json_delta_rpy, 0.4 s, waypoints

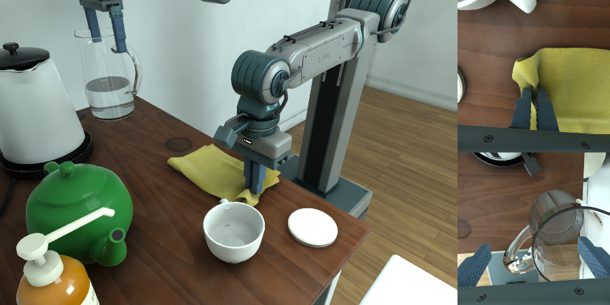R 655 -220 198, 0 0 -100, 0 -100 0, 110. L 630 221 17, 0 2 -100, 3 -100 -2, 6. Camera 982 500 392, -59 -58 -56, -71 71 1

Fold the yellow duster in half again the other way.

{"right": {"position": {"x": 1.4, "y": 0.0, "z": -0.8}}, "left": {"position": {"x": -0.2, "y": -7.1, "z": -5.4}, "rotation": {"roll": -1.3, "pitch": 0.1, "yaw": 0.0}, "grip": 0.31}}
